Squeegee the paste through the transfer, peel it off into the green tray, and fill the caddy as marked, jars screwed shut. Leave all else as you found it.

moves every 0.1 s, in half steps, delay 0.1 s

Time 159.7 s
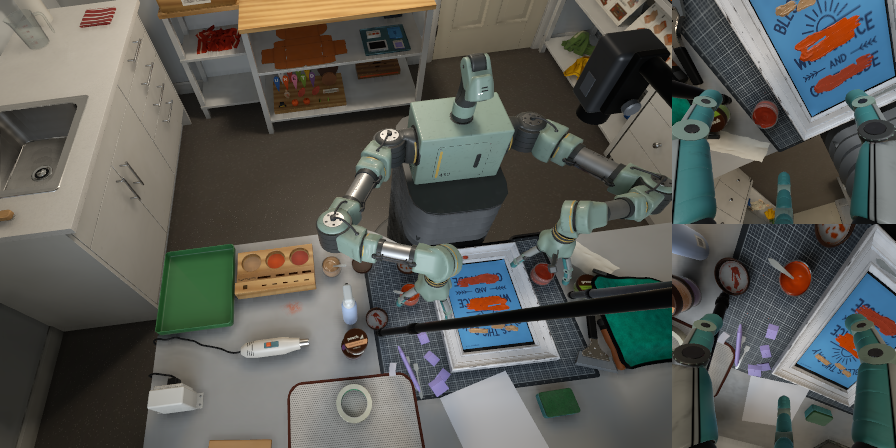C558 R546774357500600500599500510142t500418647i571541647m429541647e483723387 L633774385500600500400500490142t500582647i571459647m429459647e695730413

R500498503 L500498503
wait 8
R500494503499494499500t500501500i499500500m501500500 L496500504500502500500t500499500i499501500m501501500
R506478505501468493500t500509500i492496500m508496500 L480514519499514501500t500491500i492505500m508505500
R516458509502438486500t500512500i490494500m510494500 L461532537497526503500t500488500i490506500m510506500
R522444512502418480500t500511500i491494500m509494500 L446544551496536504500t500489500i490505500m510505500
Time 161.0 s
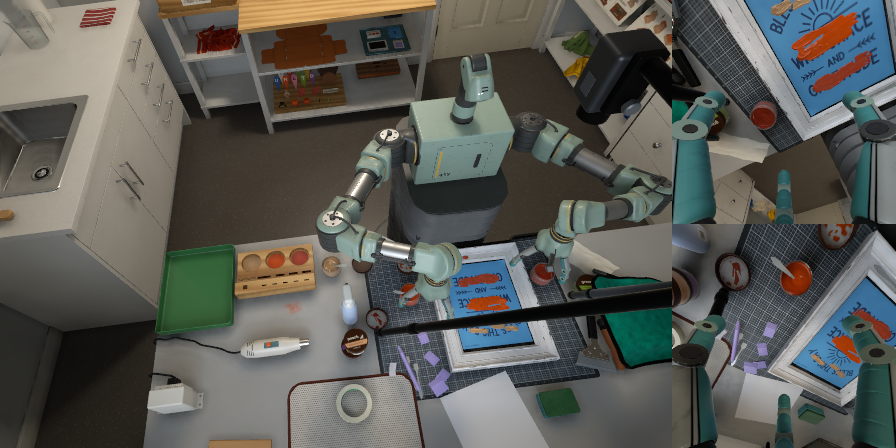C558 R547772357502600501598498521136t500424647i565538647m435538647e483723387 L631775386500600500400500495136t500576647i566462647m434462647e695730412

R523440513500412476500t500507499i491495499m509495499 L443546554495538506500t500492500i490505500m509505500
R523442513496410475500t500506500i491495500m509495500 L442546552495538506500t500494500i490506500m510505500
R523442513494410473500t500505500i491495500m509495500 L444546552495538506500t500495500i491506500m510506500
R523442513490410472500t500506500i490494500m510494500 L443548554496538504500t500495500i491506500m509506500
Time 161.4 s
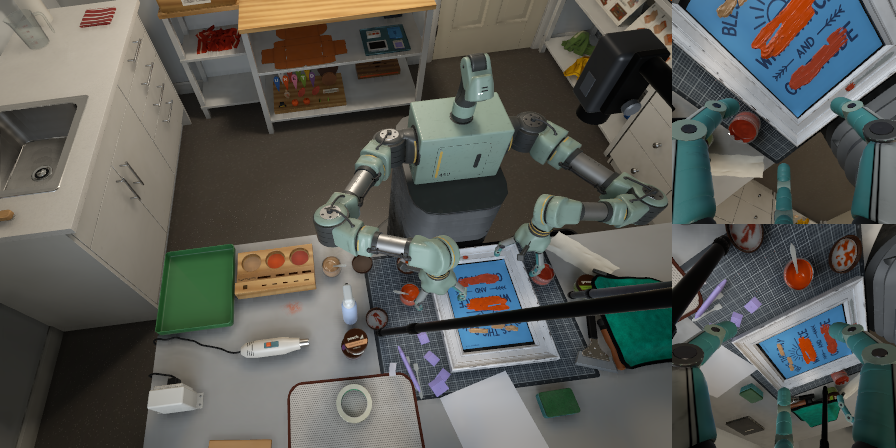C558 R552762359515599505571485569111t500435647i554531647m446531647e482718388 L620784395496600497402497518109t500565647i553469647m447469647e691737409

R523442513487412472500t500507500i490494500m510494500 L443548554495538506500t500493500i490506500m510506500
R525440512483412471500t500508500i490494500m510494500 L443548551493538505500t500492500i490505500m510506500
R523442513480414471500t500508500i490494500m510494500 L447544549493536505500t500491499i490506497m510506497
R523442513479414470500t500508500i490494500m510494500 L465530536497526503500t500491500i490506493m510506493
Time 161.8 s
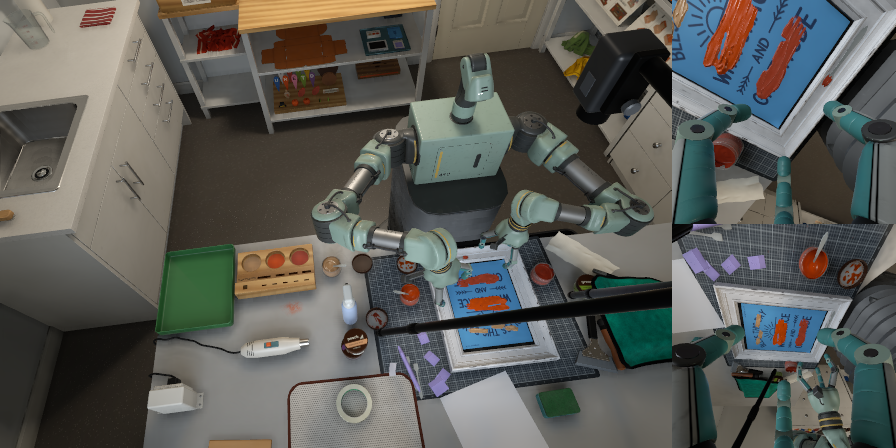C558 R556752361528595509521484596086t500444647i542524647m458524647e481715389 L610793404493600495409495541086t500556647i542476647m458476647e684744404

R523444513476416470500t500508500i490494500m510494500 L483512519t500492500i490506489m510506489
R525442512473416467500t500509500i489494500m511494500 Lt500491499i489506489m511506489
R526442513470418467500t500512500i489494500m511494500 Lt500488493i490505493m510505493
R526442513469418466500t500512500i489494500m511494500 Lt500488489i491505496m509505496
